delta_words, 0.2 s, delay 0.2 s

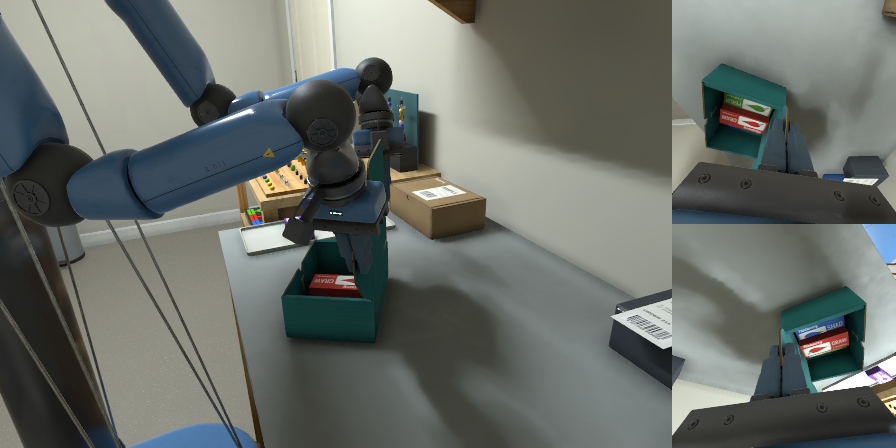R 14 285 565, 16 94 31, -91 2 41, 6. L 71 285 843, 2 94 -35, 100 -2 1, 6. Base. Camera 449, -2 38 93, 100 6 0

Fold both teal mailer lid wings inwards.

R left 13 down 1 away 8 cw 17 tipright 2 close 6 L left 15 down 1 near 2 tipnear 1 ccw 17 tipright 1 close 6 B500500500
